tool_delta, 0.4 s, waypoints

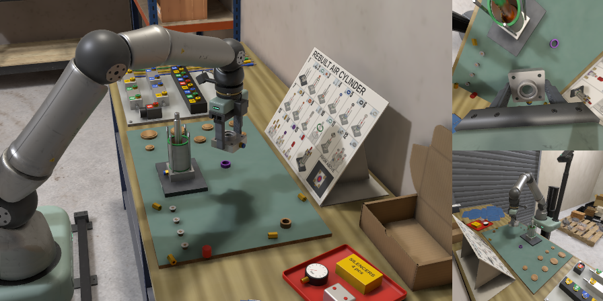R 3 637 1201, 0 100 -1, 56 1 83, 67. Base. Camera 1667, 0 49 87, 100 1 0

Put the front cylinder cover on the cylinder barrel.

R528493431500500551490
